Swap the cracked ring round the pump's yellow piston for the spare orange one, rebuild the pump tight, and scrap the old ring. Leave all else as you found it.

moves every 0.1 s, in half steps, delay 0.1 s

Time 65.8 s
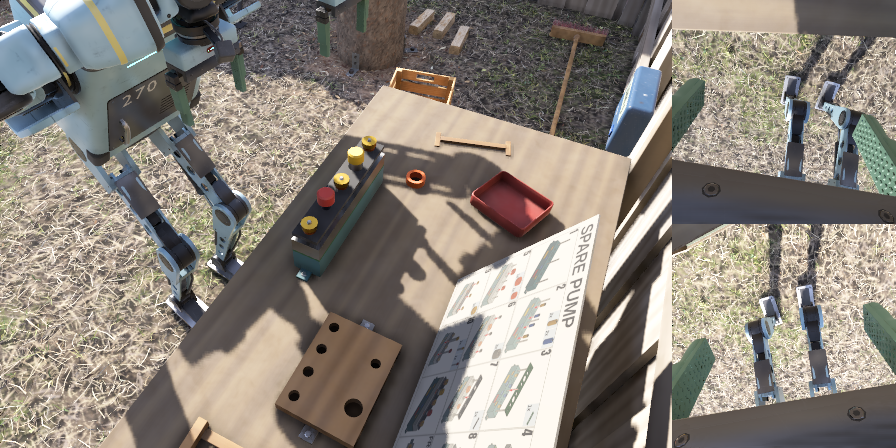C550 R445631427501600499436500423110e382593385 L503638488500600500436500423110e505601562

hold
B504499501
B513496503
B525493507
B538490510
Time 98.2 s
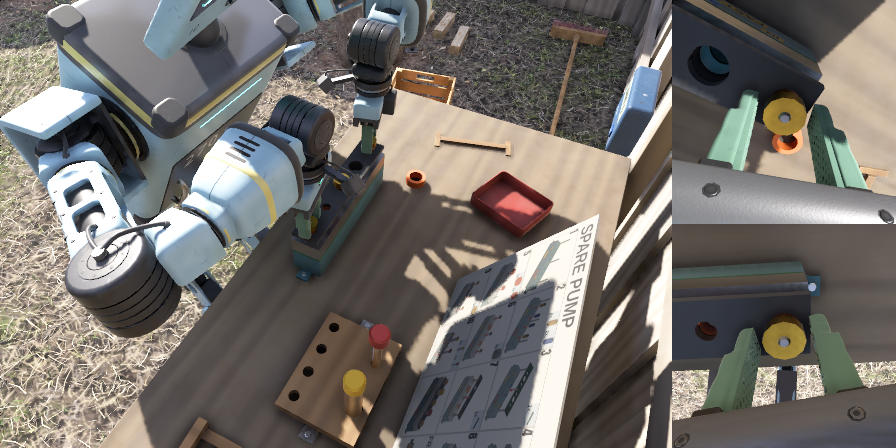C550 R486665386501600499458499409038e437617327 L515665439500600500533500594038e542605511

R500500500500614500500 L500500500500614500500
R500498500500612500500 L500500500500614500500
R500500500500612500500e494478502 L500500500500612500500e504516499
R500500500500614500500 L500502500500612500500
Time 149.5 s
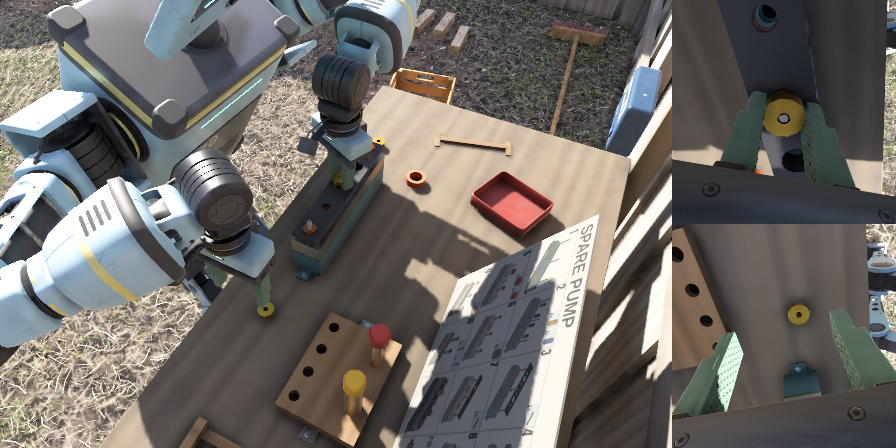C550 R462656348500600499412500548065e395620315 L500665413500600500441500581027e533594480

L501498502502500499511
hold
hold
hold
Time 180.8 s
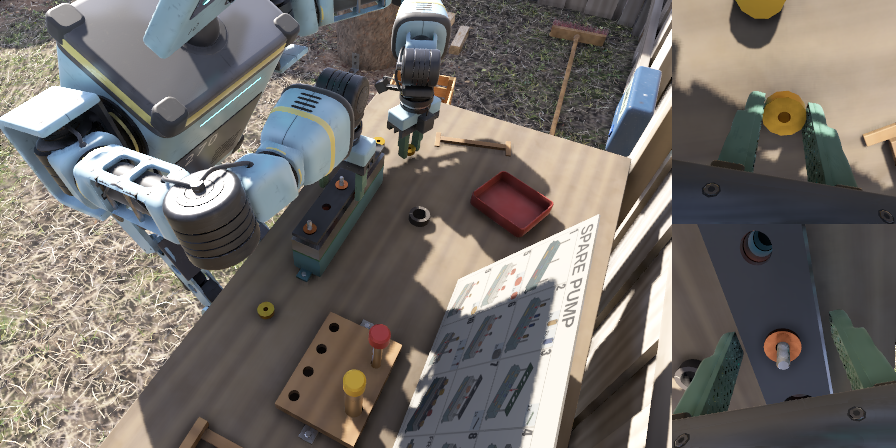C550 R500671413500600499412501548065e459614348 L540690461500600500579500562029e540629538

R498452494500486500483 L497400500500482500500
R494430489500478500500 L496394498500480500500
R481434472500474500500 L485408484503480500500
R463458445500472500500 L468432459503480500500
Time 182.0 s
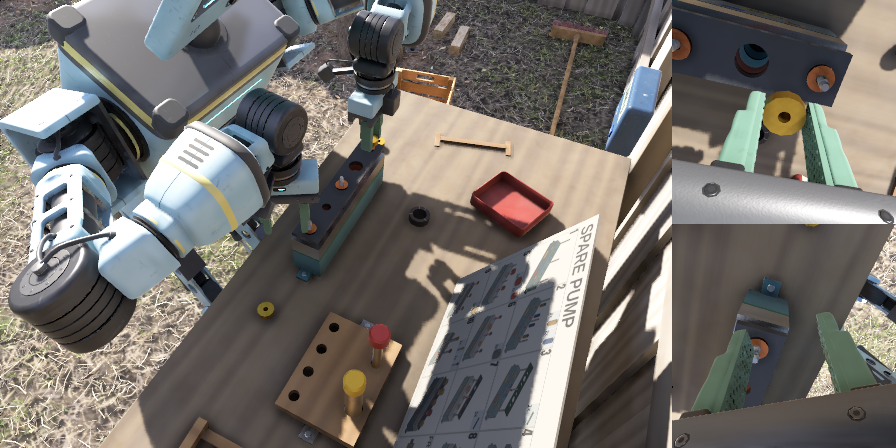C550 R475656375501600499400501493048e425616322 L513657429501600501545499589029e542604502

R450518425498470501500e414532473 L440490428500482500500
R465544448498470501500e439534483 L453502442500484500500
R484572472498472501500 L471514462498488501500
R494594489500472500500 L487522483498492501500
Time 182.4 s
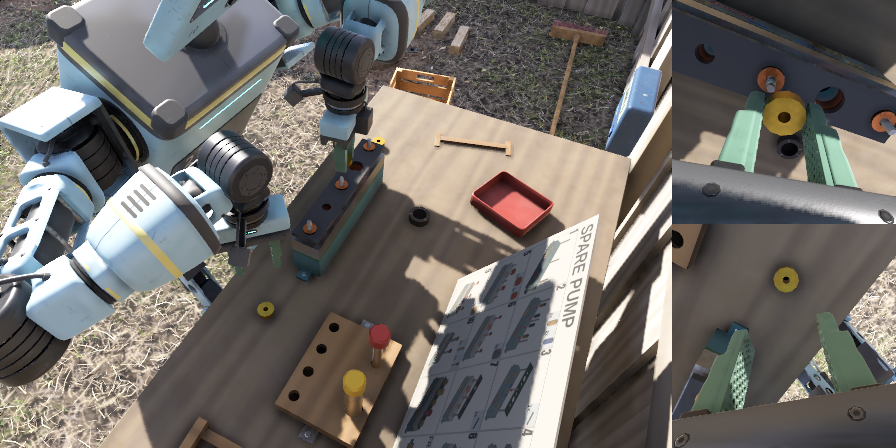C550 R466662361501600499404500471048e407622316 L501656414500600501534499594029e537599483

R499598498500472500500 L496518495500494500500
R500586500500476500500
R501564502500482500500
R501540502500488500500e500512500
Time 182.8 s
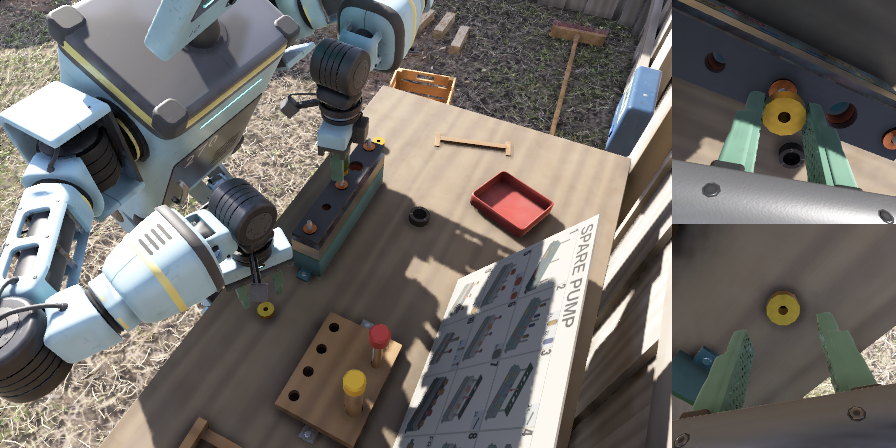C550 R465682360500600499411500454048e404632314 L500659413500600501530499595029e537600480

R500522500
R500508500
hold
hold
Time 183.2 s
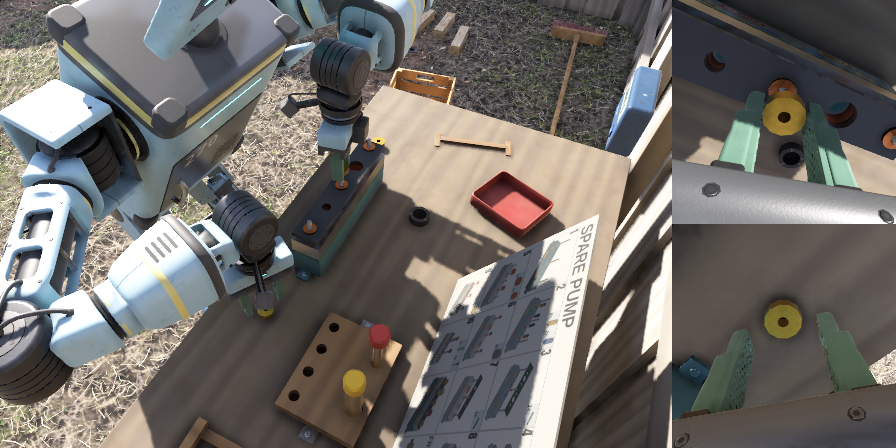C550 R466686360500600499413500451048e404634314 L500659413500600501530499595029e537600480

hold
L502508499497500500500
L503518498
L503524500
L502522499
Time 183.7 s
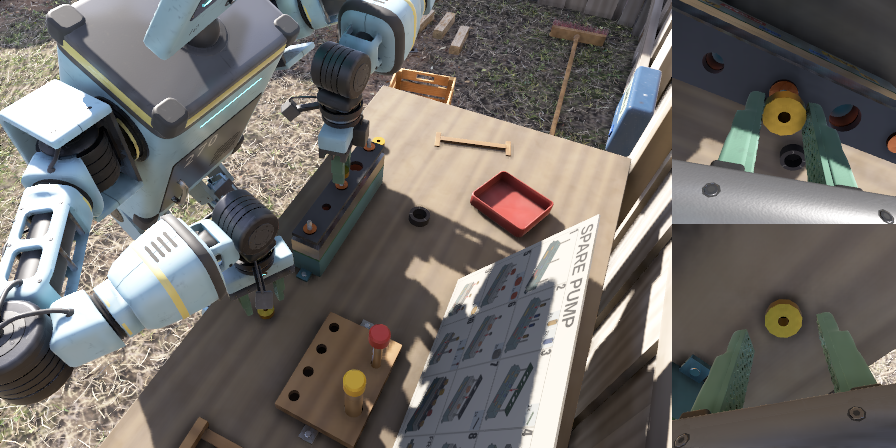C550 R466686360500600499413500451048e404634314 L501661413500600499530500595029e537601480

L500520500
L500516500
L500510500
hold
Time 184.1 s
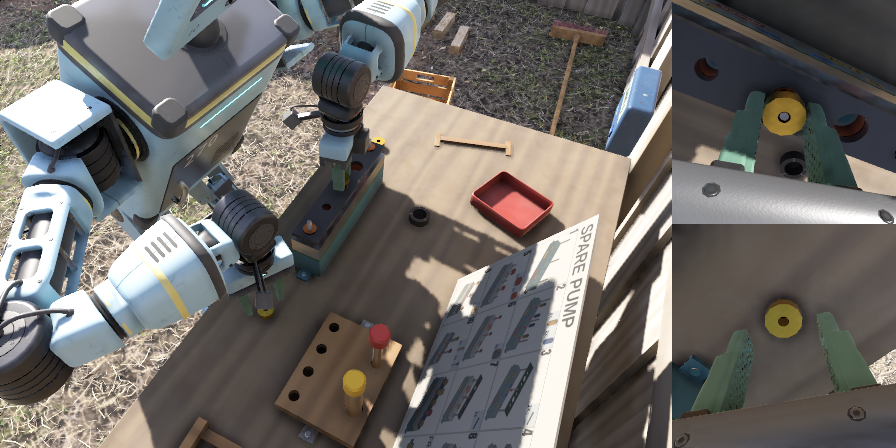C550 R466686360500600499413500451048e404634314 L501665413500600499530500595029e538603480

hold
L500504500500544500500
L500504500500588500500e506518498
L500504500500606500500
L500504500500608500500
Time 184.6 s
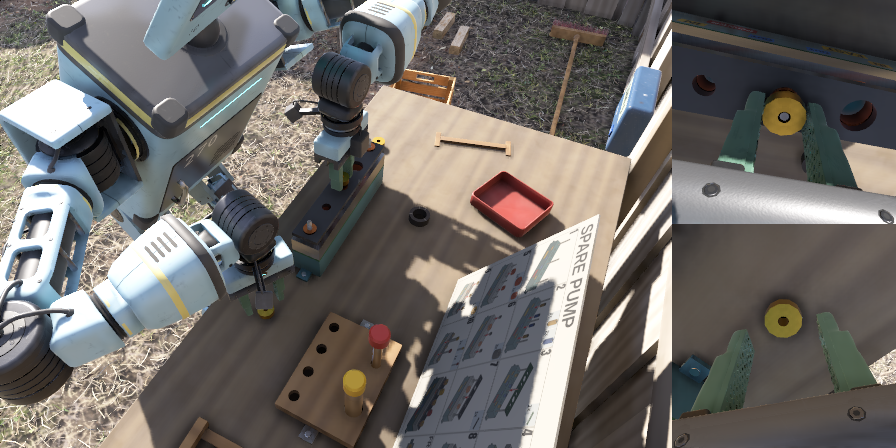C550 R466686360500600499413500451048e404634314 L501665413500600499558500582029e538605480

L500502500500608500500
L500502500500608500500e507520500
L500502500500608500500
L500502500500608500500
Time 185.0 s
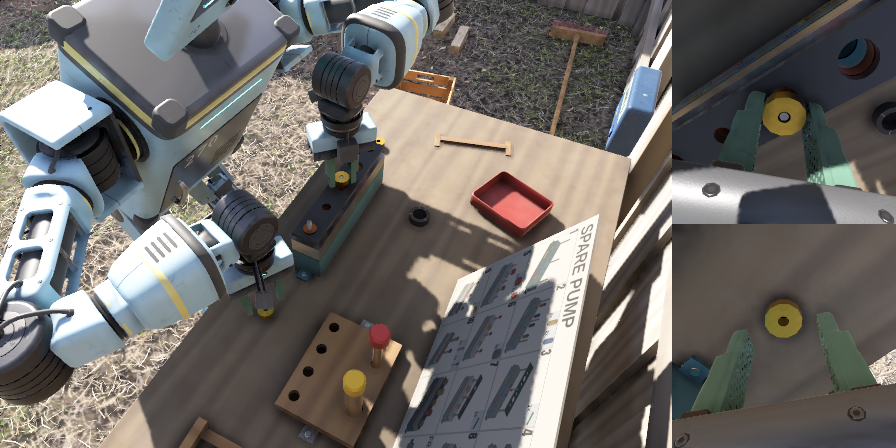C550 R466686360500600499413500451048e404635314 L501665413500600499599500517029e540610479

L503502500500608500500
L503502500500608500500e504522495
L503502500499608498500
L503502500499608498500
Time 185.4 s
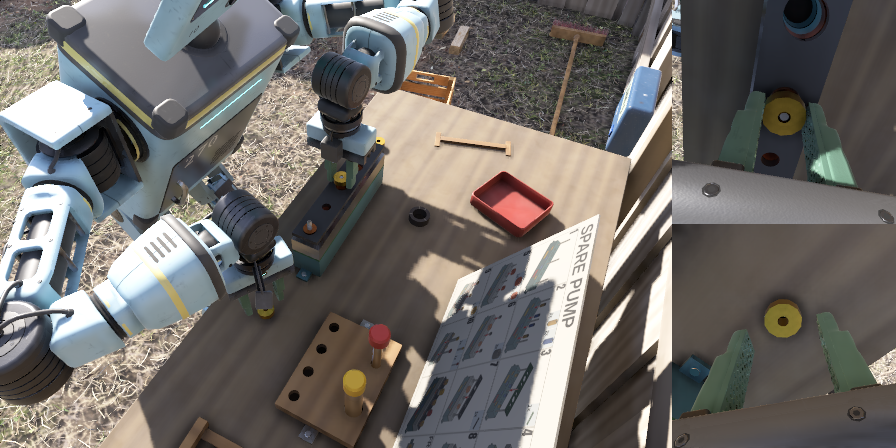C550 R465686360500600499413500451048e404635314 L500665413500600500582500442029e541614478

L503502500500608500500e502516496
L503502500499608498500
L503502498499608498500
L503502498500608497500
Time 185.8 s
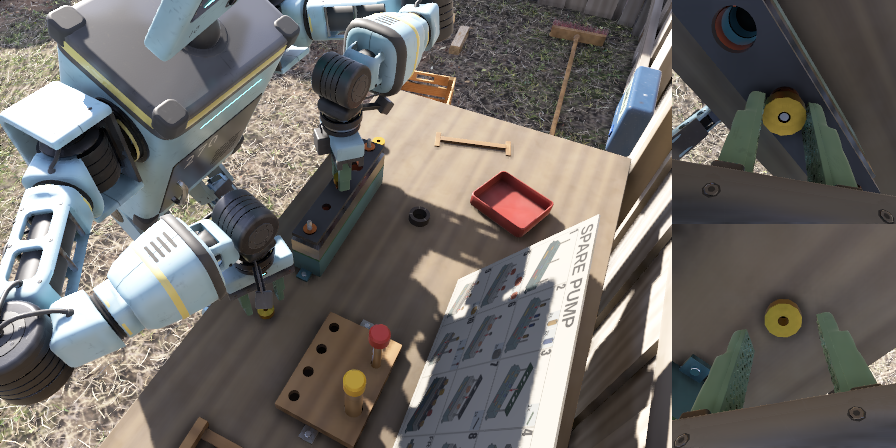C550 R465686360500600499413500451048e404635314 L500665413500600499517499401029e542618478

L503500498499608498500e502512496
L503500498499608498500
L503500498499606498500
L503500498500606500500
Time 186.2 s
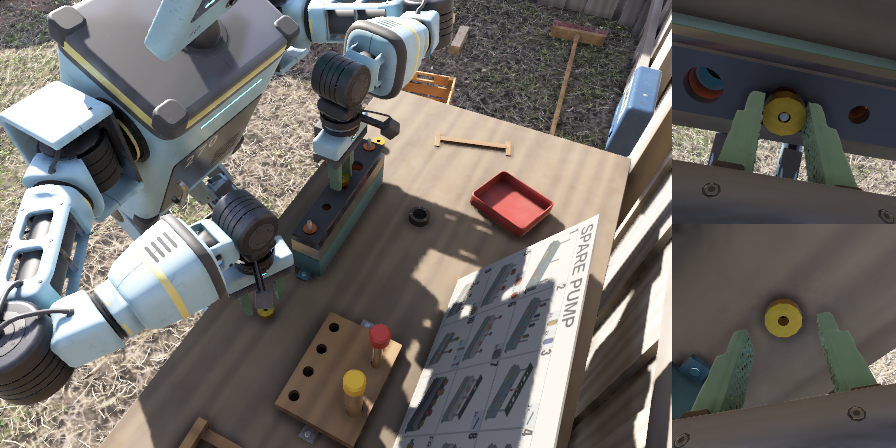C550 R465686360500600499413500451048e404635314 L500665413500600500442500419029e542622477

L503500498499608498500e500512497
L502500496499608498500
L502500496499608498500
L502500496499600498500
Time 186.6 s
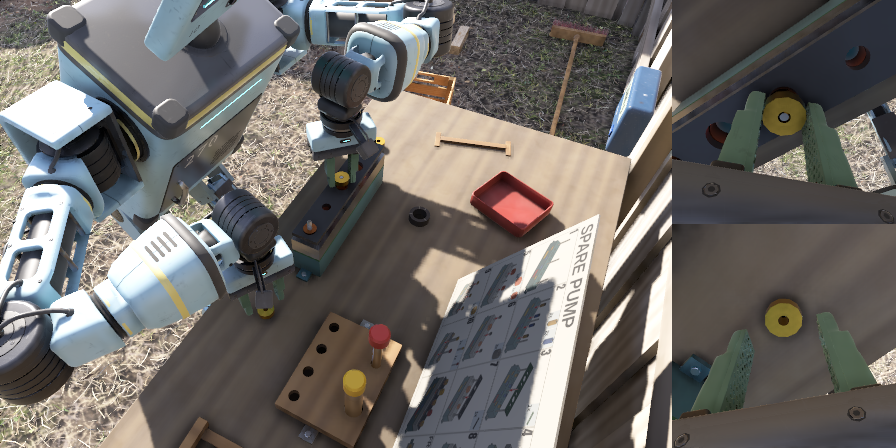C550 R466686360500600499413500451048e404634314 L501666413500600500401500484029e542625476

L502500496499564498500
L502500496499524498500
hold
hold
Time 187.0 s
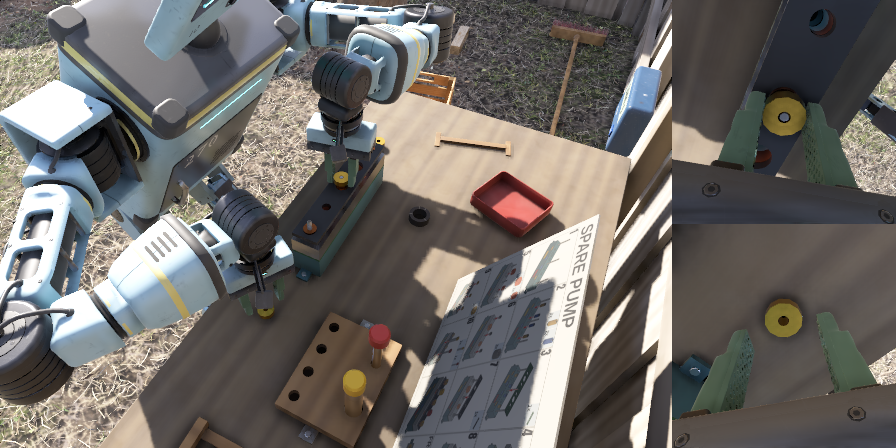C550 R466686360500600499413500451048e404635314 L501666413500600500405500531029e543628475

L502500496499500498510
L502500496499500498509
L500500497
hold
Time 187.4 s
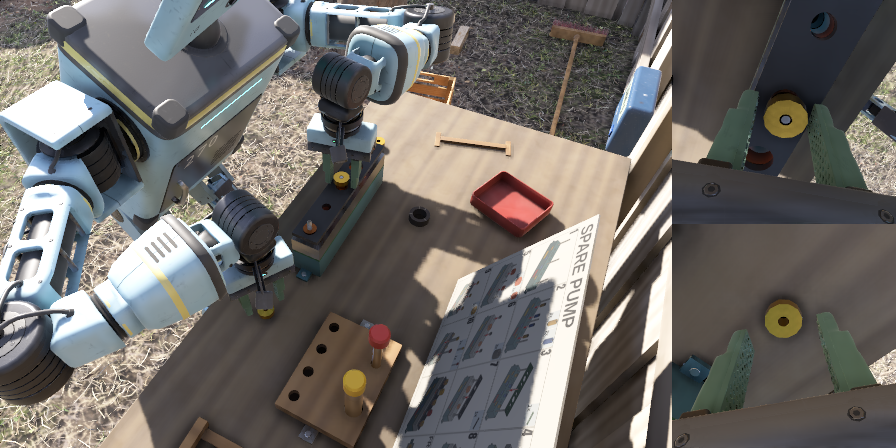C550 R466686360500600499413500451048e404635314 L501666413500600499405500531038e543628475

L498500501500476500500
L500500500500432500500e498484501
L500500500500398500500
L501500502500388500500
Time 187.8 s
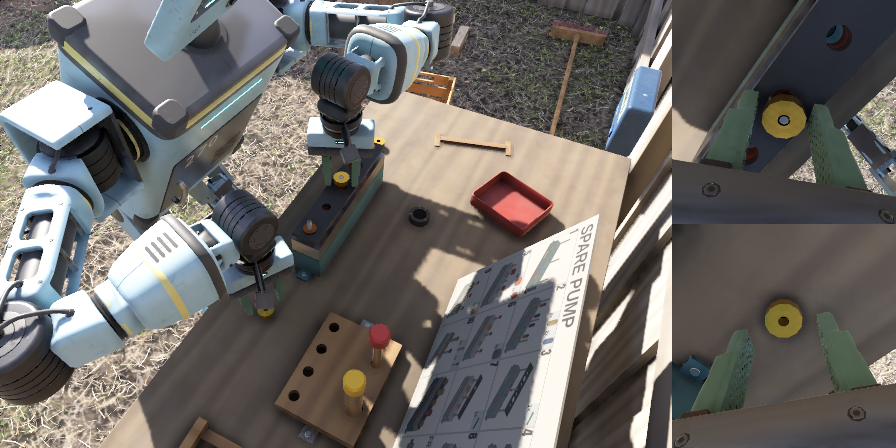C550 R466686360500600499413500451048e404635314 L501666413501600499400501499038e542626475

L500500500498386501500
L500500500498386501500e498480504
L500500500501386502500
L500500500500386503500
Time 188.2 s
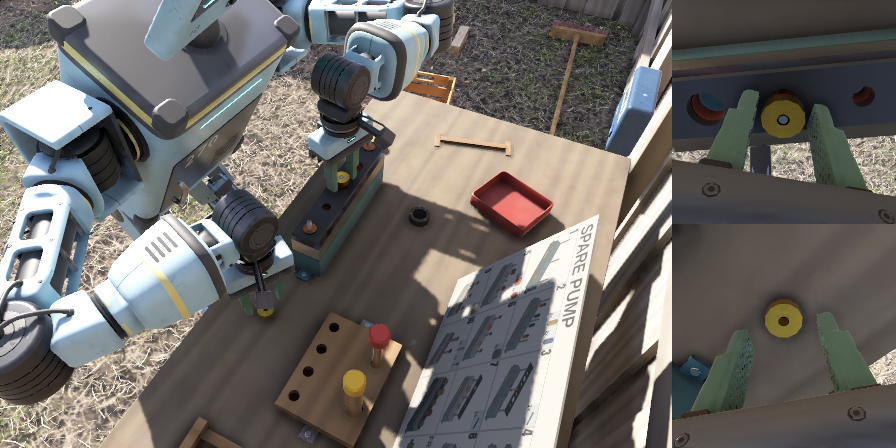C550 R466686360500600499413500451048e404634314 L501666413501600499434500425038e542623476

L500500500500386500500
L501500502500388500500e496476505
L500500500500388500500
L500500500500386500500
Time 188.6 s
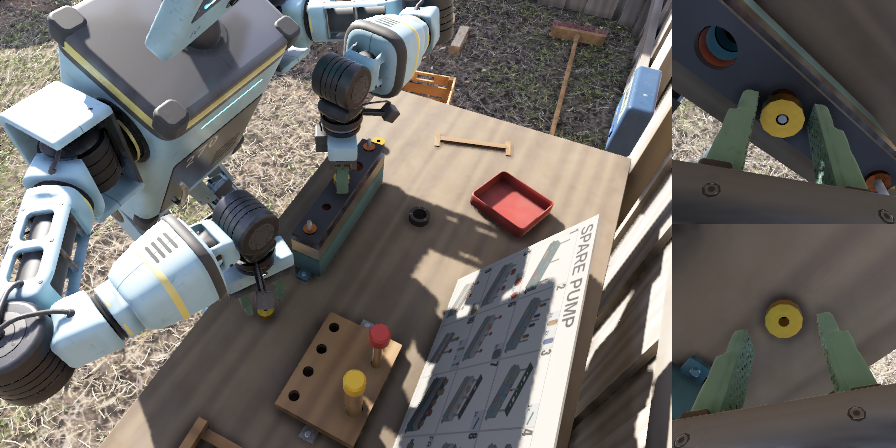C550 R466686360500600499413500451048e404635314 L501666413500600500511500401038e542619477

L500498500498386501500
L498500501498386501500
L498500501500386500500
L500502500500386500500e493474500
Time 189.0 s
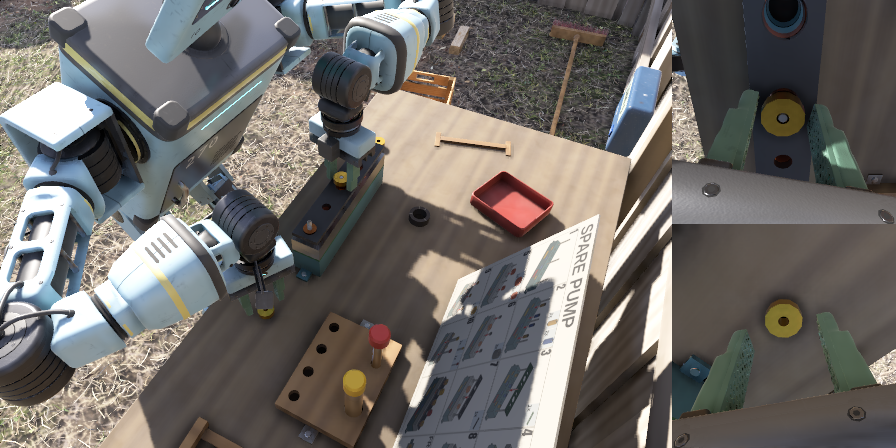C550 R466686360500600499413500451048e404635314 L501666413500600499581500442038e541615478

L502500499500386500500
L500500500500386500500
L498500501500386500500
L500500500500388500500e494476505
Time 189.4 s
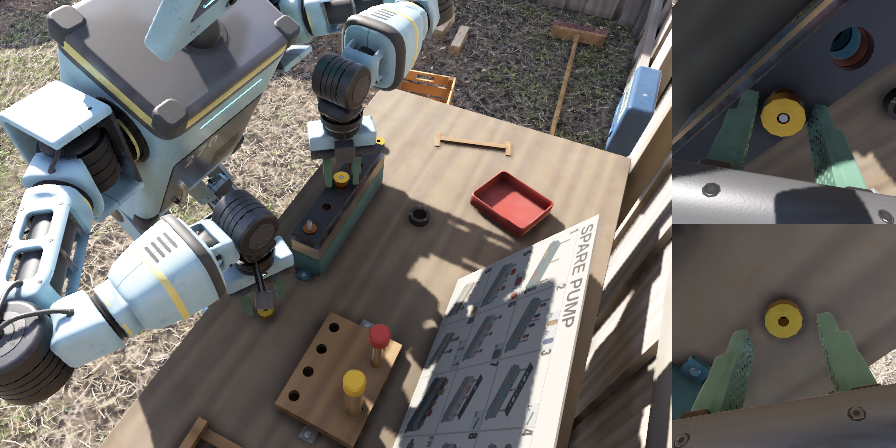C550 R466686360500600499413500451048e404635314 L501666413500600500598500522038e540610479

L500500500500388500500
L500500500500386500500
L500500500500386500500e491472504
L500500500500386500500
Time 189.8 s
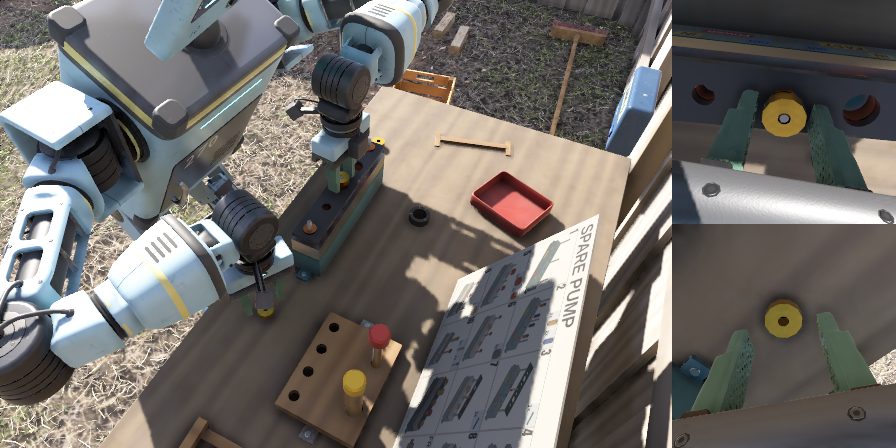C550 R466686360500600499413500451048e404635314 L501666413500600500549500587038e539605479

L500500500500386500500
L500500500500386500500e485466504
L501500502500412500500
L500498500500456500500
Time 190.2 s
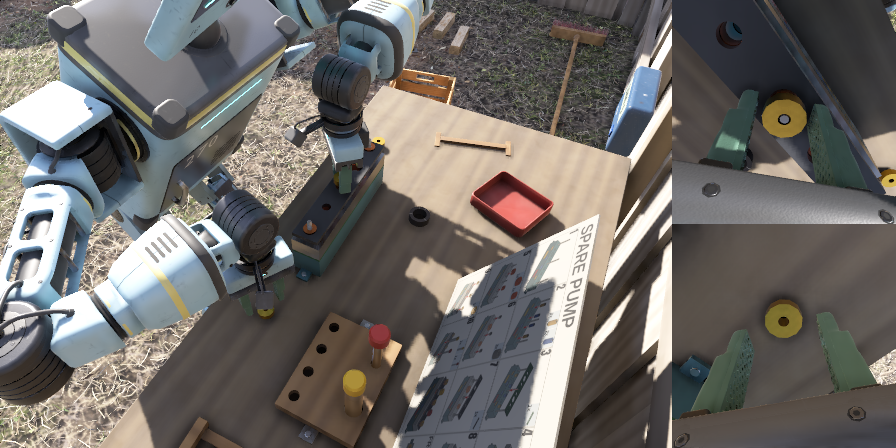C550 R466686360500600499413500451048e404635314 L501666413500600500470500595038e536599480

L498500501
hold
hold
L500500500500500500462
hold
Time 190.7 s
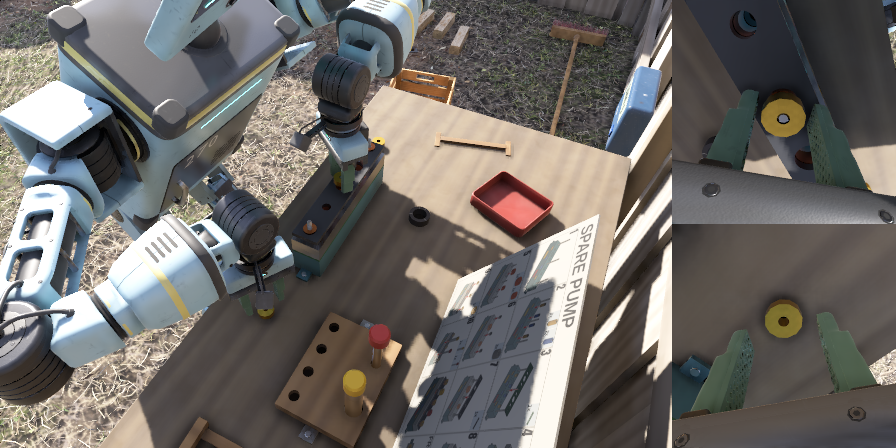C550 R466686360500600499413500451048e404635314 L501666413500600500460500592038e535597480

hold
hold
L500500500500526500500
L500500500500570500500
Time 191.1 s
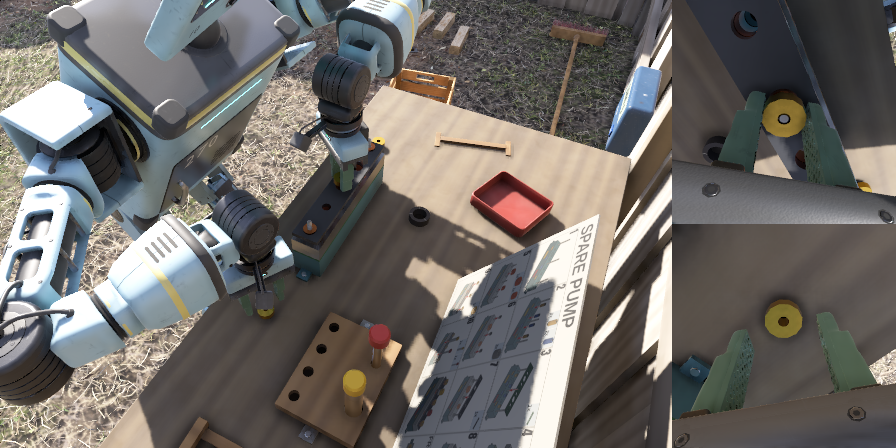C550 R466686360500600499413500451048e404635314 L501666413500600500460500592029e535597480

L500500500500602500500
L500500500500612500500
L500500500500614500500
L500500500500614500500e509522498
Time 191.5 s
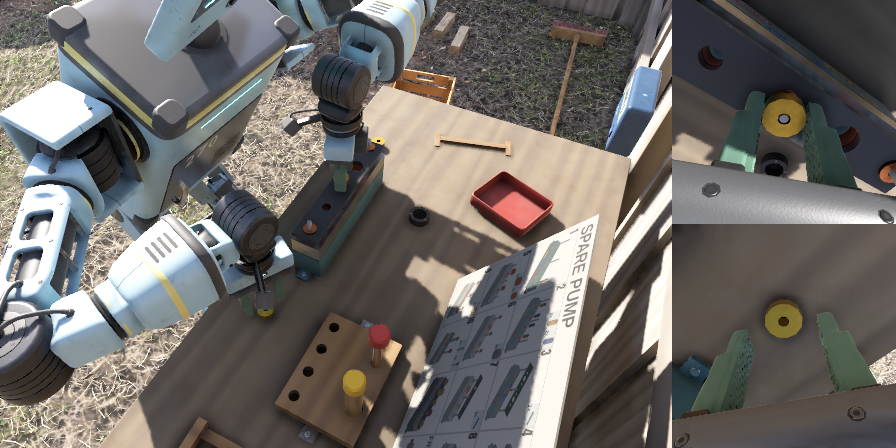C550 R466686360500600499413500451048e404635314 L501666413500600500523500597029e538603480

L500500500500614500500
L500500500500614500500
L500500500500614500500
L500500500500612500500e506520498
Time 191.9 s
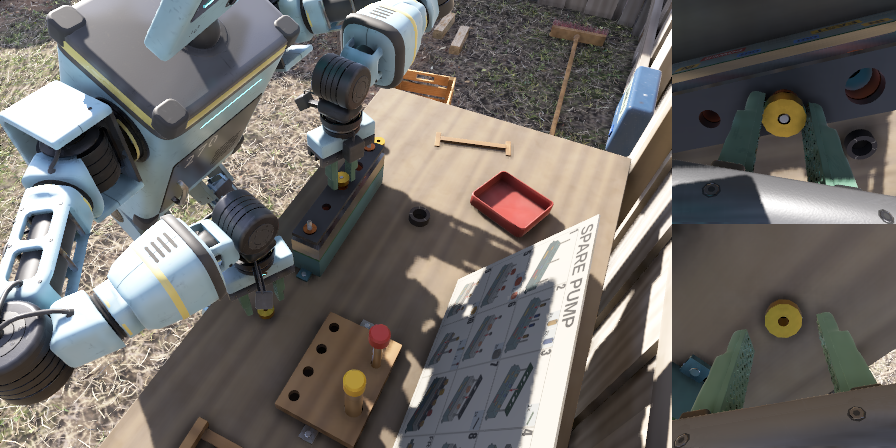C550 R466686360500600499413500451048e404635314 L501666413500600500588500548029e540608479

L500500500500612500500
L500500500500614500500
L500500500500614500500
L500500500500614500500e504516499
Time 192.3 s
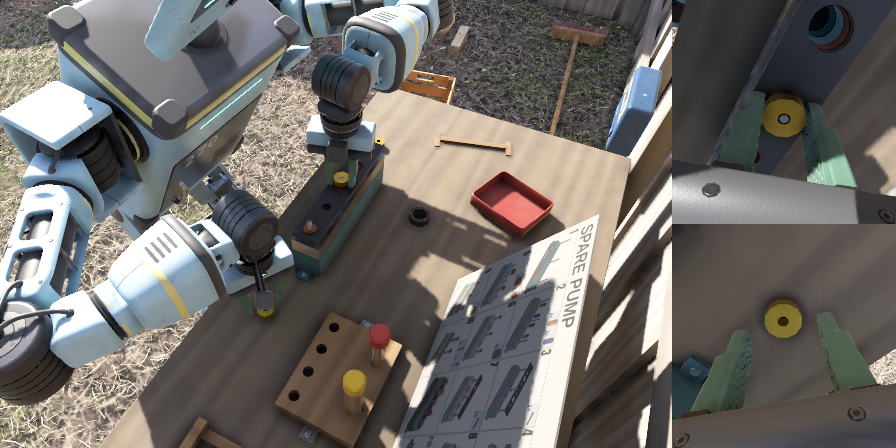C550 R466686360500600499413500451048e404635314 L501666413500600500595500467029e541614478

L500500500500614500500
L500498500500614500500
L500498500500614500500
L500498500499614498500e501516494
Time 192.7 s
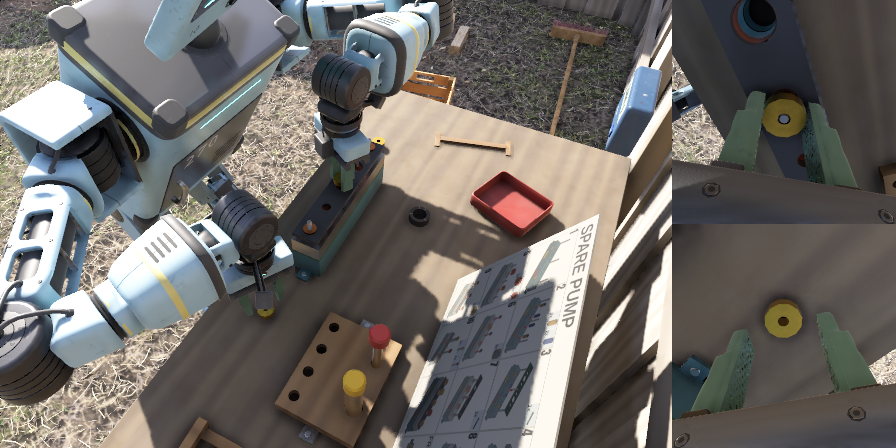C550 R466686360500600499413500451048e404635314 L501666413500600500539500408029e542618478

L500498500499614498500
L500498500500614500500
L502498499500614500500e502510499
L502498499500614500500
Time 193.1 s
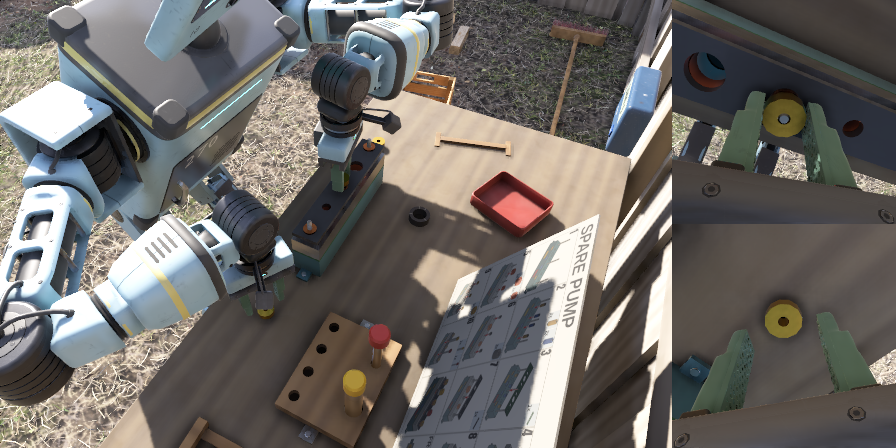C550 R466686360500600499413500451048e404635314 L501666413500600500458500409029e542622477

L502498499499614498500
L502498499499614498500
L500498500500612500500
L502498499500612500500e499512496
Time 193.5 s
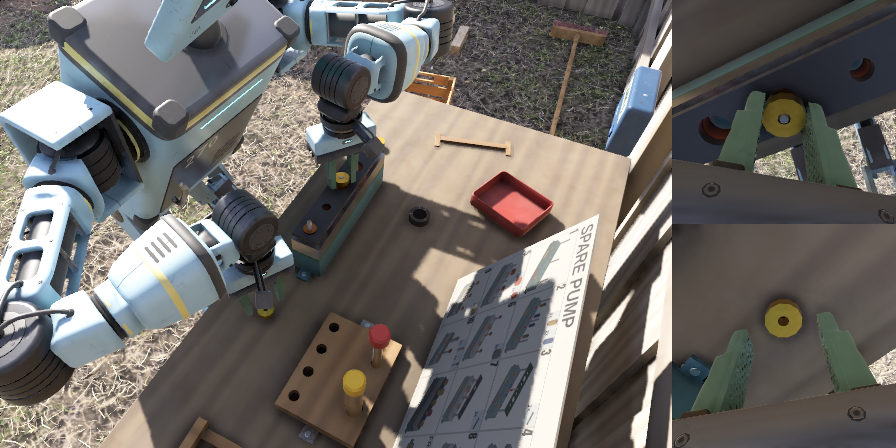C550 R466686360500600499413500451048e404635314 L501666413500600499404500471029e543625476

L502498499499590498500
L502498499499546498500
hold
hold
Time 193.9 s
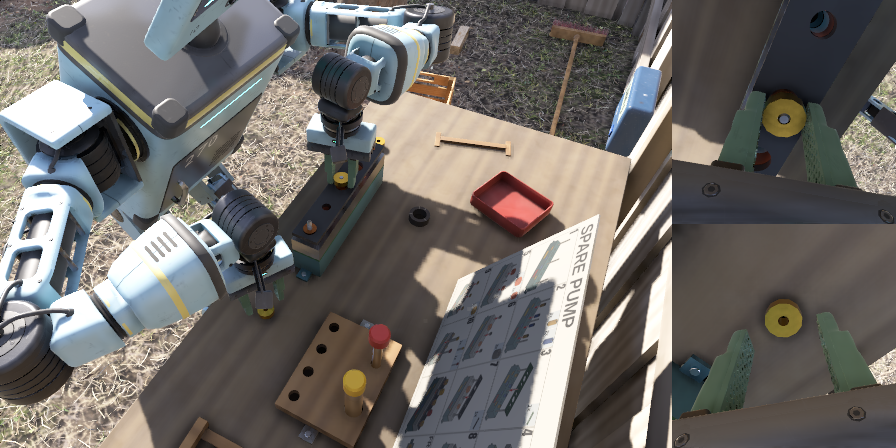C550 R466686360500600499413500451048e404634314 L501666413500600499405500531029e543628476

L500498500500498500510
hold
hold
hold
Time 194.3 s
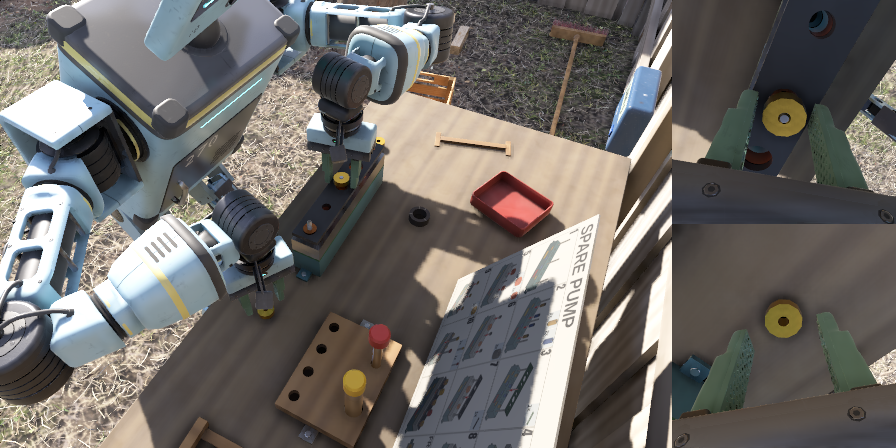C550 R466686360500600499413500451048e404634314 L501666413500600499405500531039e543628476

L500500500502492499500
L500500500500454500500
L499500498500412500500e500484503
L500500500500392500500
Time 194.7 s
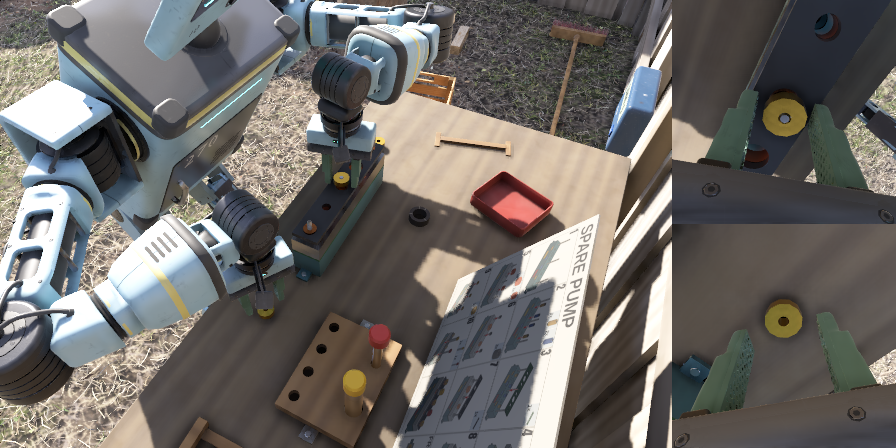C550 R466686360500600499413500451048e404634314 L501666413500600500402500518039e543627475

L500500500500386500500
L500500500498386501500
L500500500500386500500e500480507
L500502500500386500500
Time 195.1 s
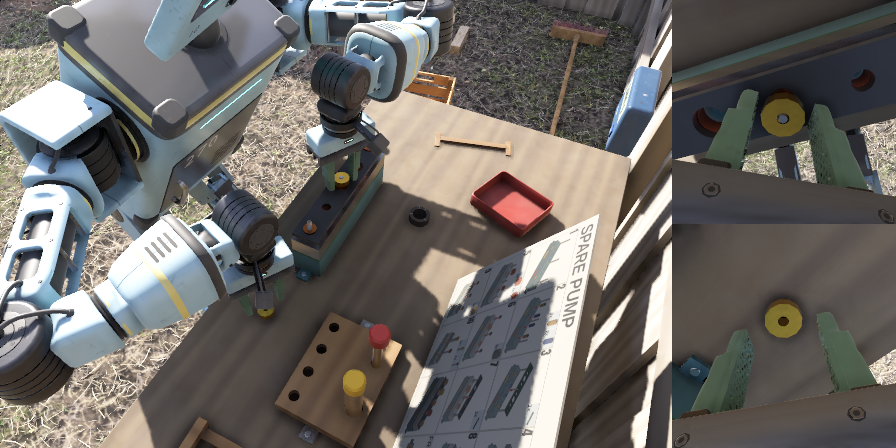C550 R466686360500600499413500451048e404635314 L501666413500600499420500441039e542624476

L500500500498386501500
L501500502498386501500
L500500500500386500500e498482504
L500500500501388502500
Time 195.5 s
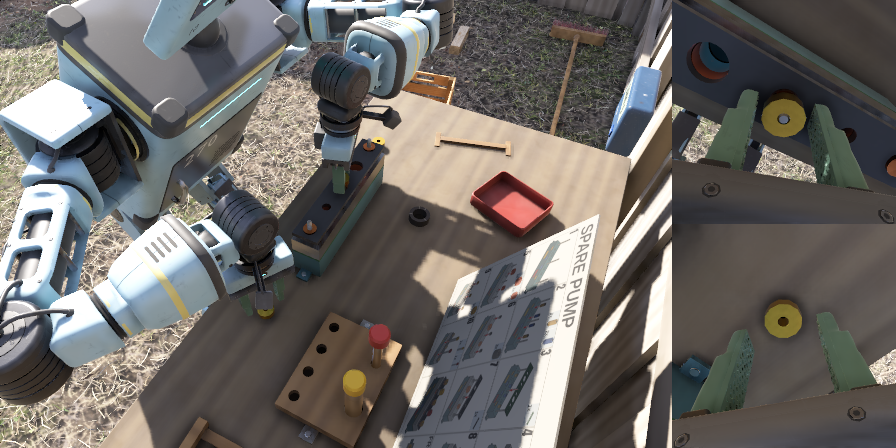C550 R466686360500600499413500451048e404634314 L501666413500600499491499400039e542620477

L500500500498388501500
L500498500498386501500e496478505
L500500500500386500500
L500500500500386500500
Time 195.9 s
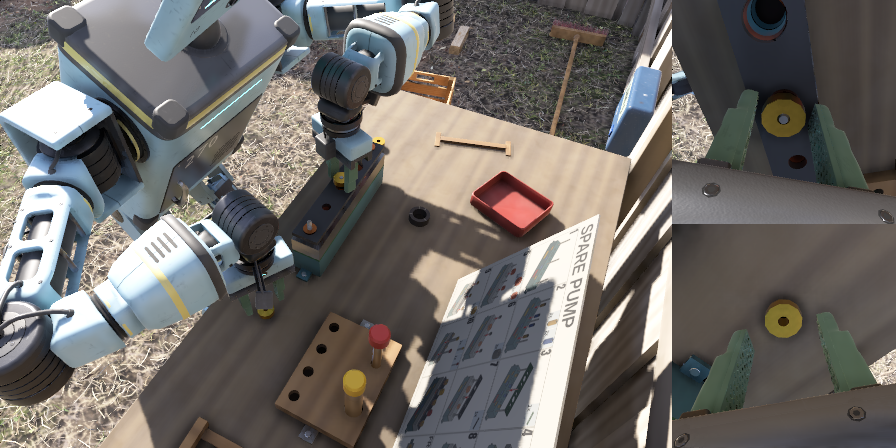C550 R466686360500600499413500451048e404635314 L501666413500600499567499426039e542616478

L500502500500386500500e495478504
L500500500500386500500
L500500500500386500500
L500500500498388501500e494476505
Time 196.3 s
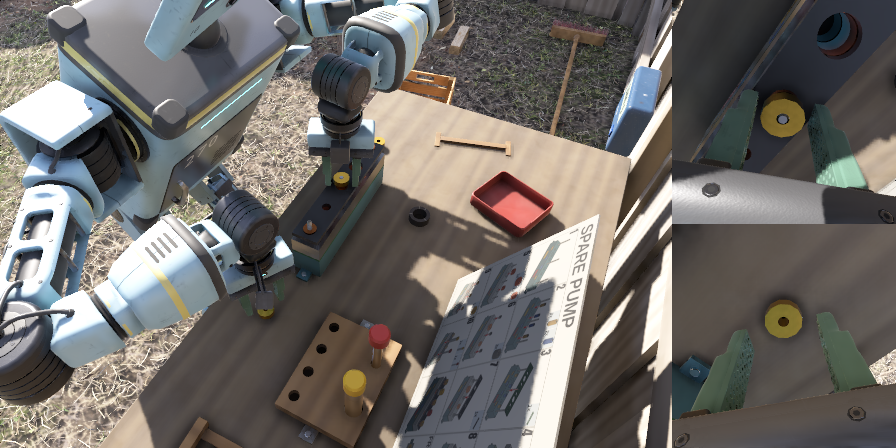C550 R466686360500600499413500451048e404635314 L501666413501600500600499501039e541612479

L500500500498388501500
L500500500500386500500
L498500501500386500500e488470501
L500500500500386500500
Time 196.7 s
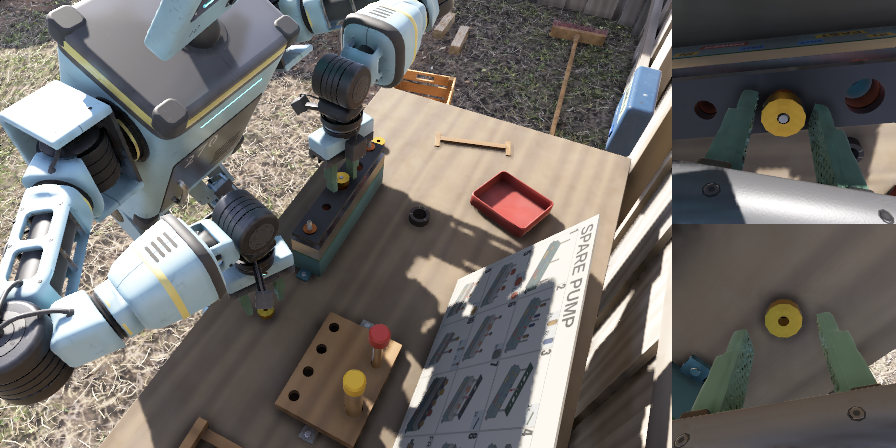C550 R466686360500600499413500451048e404634314 L501666413500600499566500575039e539607479

L500500500500386500500
L500500500500386500500
L500500500500394500500
L500500500500434500500
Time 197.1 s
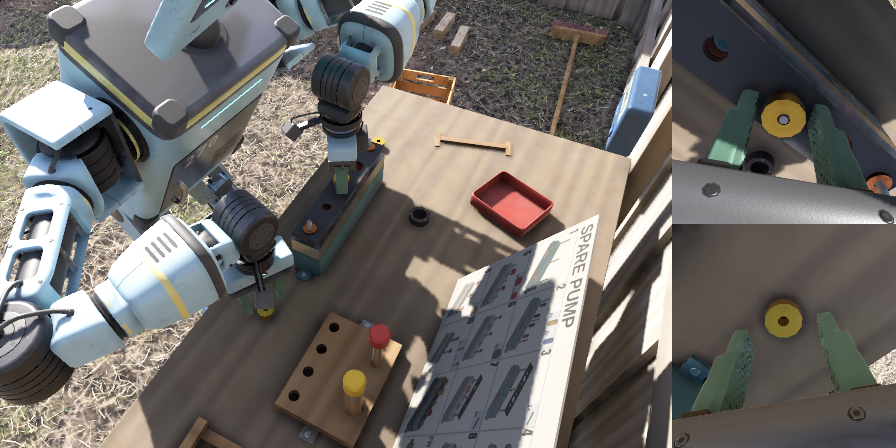C550 R466686360500600499413500451048e404635314 L501666413501600500489501599039e537601480

L500500500500476500500
hold
hold
L501500502500500500461
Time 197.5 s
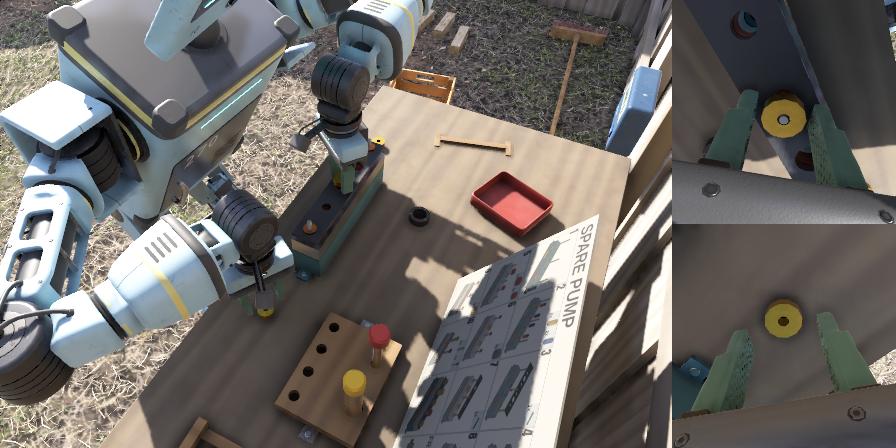C550 R466686360500600499413500451048e404635314 L501666413501600500460501592039e536599480

hold
hold
hold
L500500500500508500500
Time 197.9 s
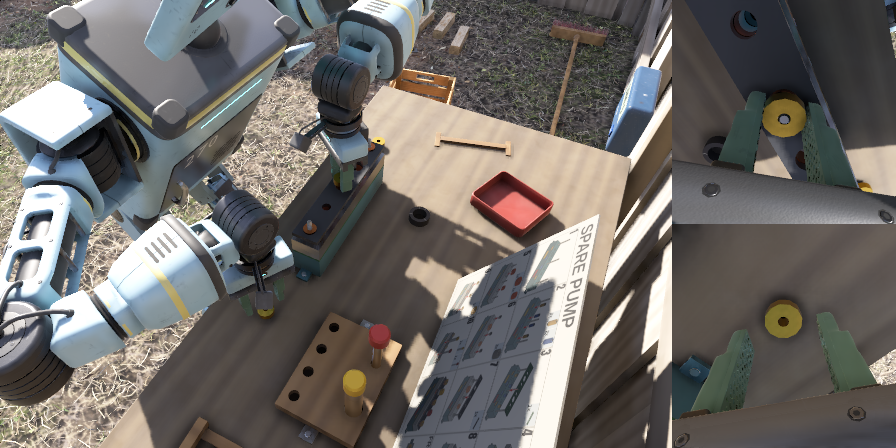C550 R466686360500600499413500451048e404635314 L501666413501600500460501592028e536599480

L500500500500546500500e503506500
L500500500500588500500
L500500500500610500500
L500500500500614500500
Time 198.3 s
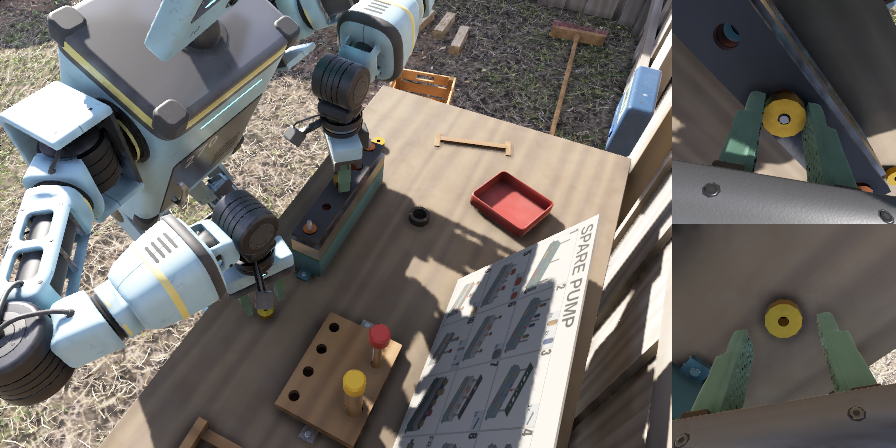C550 R466686360500600499413500451048e404635314 L501666413501600499492501600028e537601480

L500498500500614500500e509522498
L500498500500614500500
L500498500500614500500
L500498500500614500500
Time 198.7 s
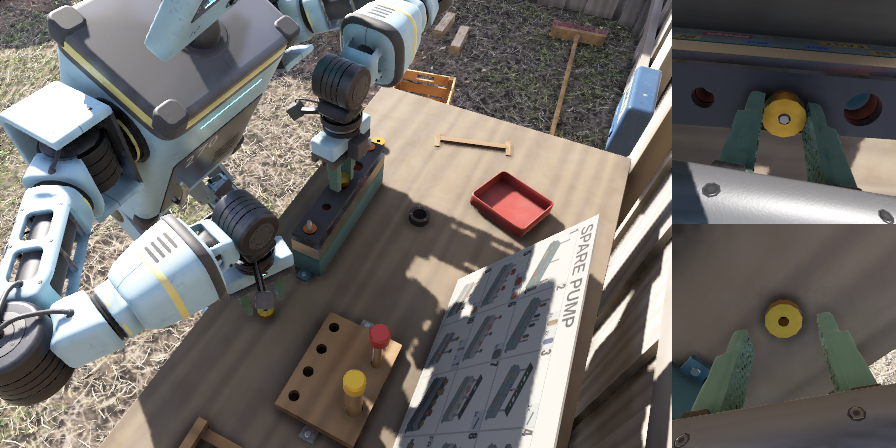C550 R466686360500600499413500451048e404635314 L501666413500600499569500573028e539607479

L500498500500614500500e505518496
L500498500500614500500
L501498502502612499500
L501498502502612499500
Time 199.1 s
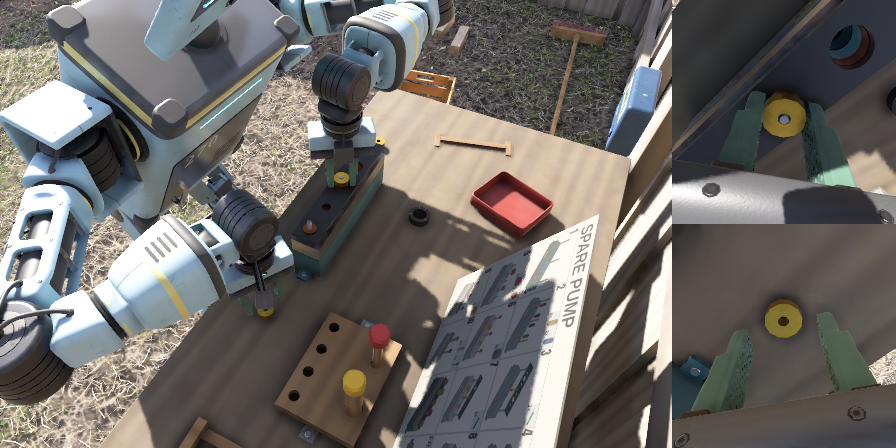C550 R466686360500600499413500451048e404634314 L501666413500600499600500498028e541612479

L501498502500614500500
L501498502499614498500e503518498
L501498502499614498500
L500498500500614500500
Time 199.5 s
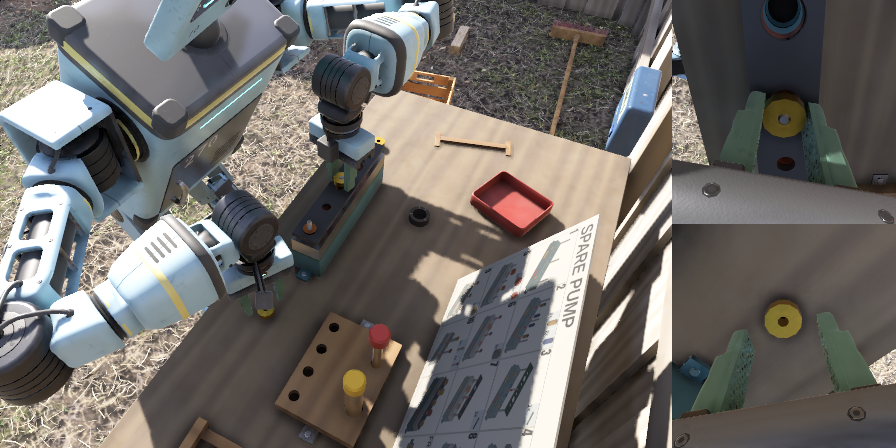C550 R466686360500600499413500451048e404635314 L501666413500600500566500424028e542617478

L500498500500614500500e501516494
L500498500500614500500
L500498500500614500500
L500498500500614500500e500508497
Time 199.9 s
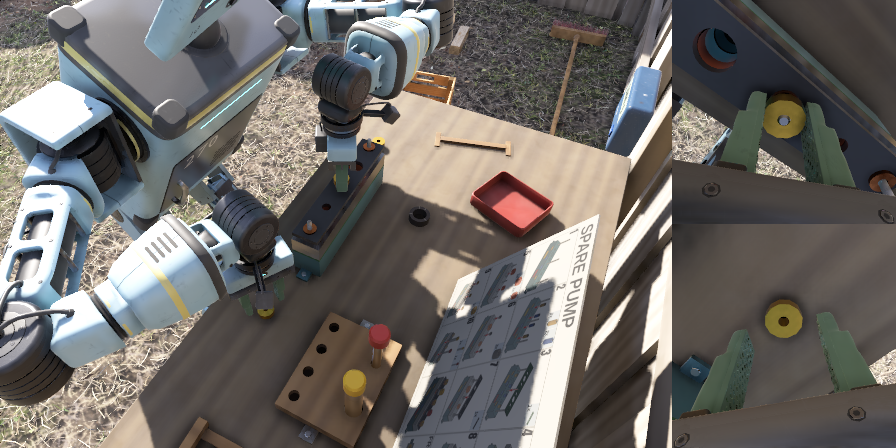C550 R466686360500600499413500451048e404635314 L501666413500600499488499401027e542621477

L500498500499614498500
L500498500499614498500
L500498500500614497500
L500498500500614497500
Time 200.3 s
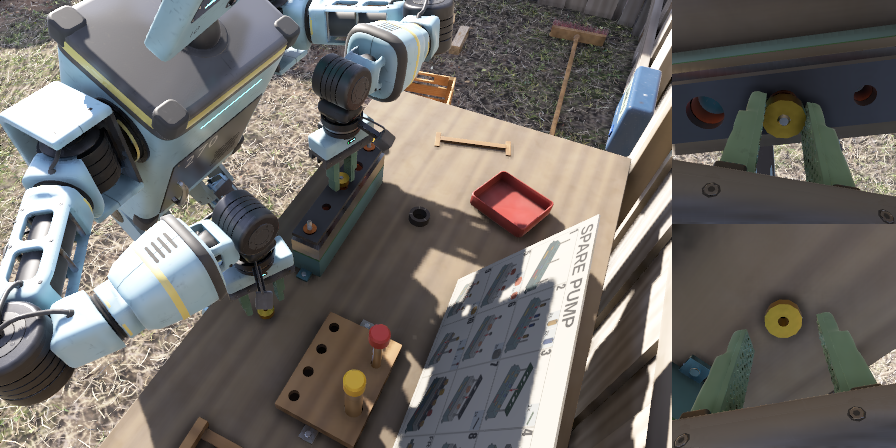C550 R466686360500600499413500451048e404635314 L501666413500600499418499443027e543624477

L500498500500614497500
L500498500500606497500e499508496
L500498500499568498500
hold
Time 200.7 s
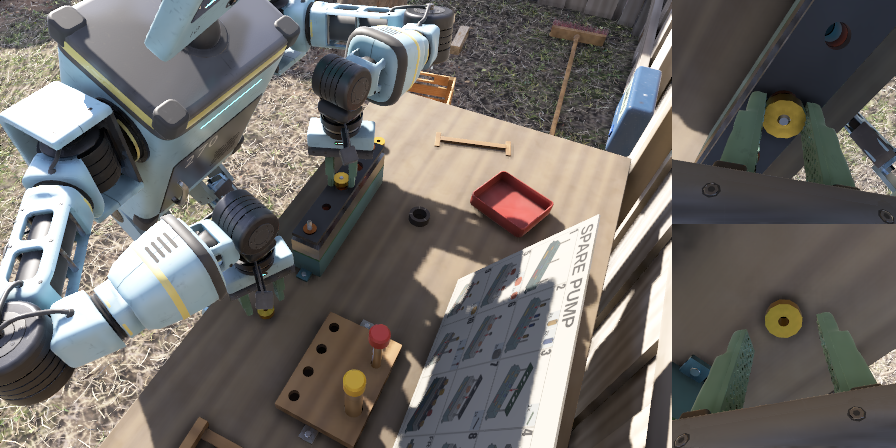C550 R466686360500600499413500451048e404635314 L501666413500600499402500521027e543628475

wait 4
L500496500
hold
hold
L500496500500500500511
hold
